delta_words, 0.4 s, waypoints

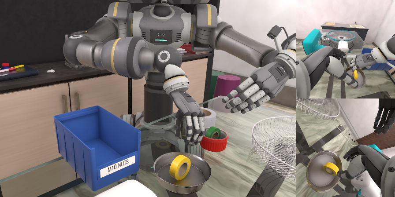R 104 301 559, -16 98 -15, 70 0 -72, 41, tips 13 13 104, 18 66 105, 3 66 105, -11 67 102, -23 68 92. L 201 181 539, -59 71 39, 55 0 83, 81, tips 13 9 104, 17 -87 105, 3 -88 106, -10 -88 102, -23 -84 88. Camera 432, 1 34 94, 100 -3 0

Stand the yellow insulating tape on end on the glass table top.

R left 5 down 30 near 4 cw 1 close 2t500502500i500498500m500498500r500498500l500500500 L right 0t500500500i500500500m500500500r500501500l499498498
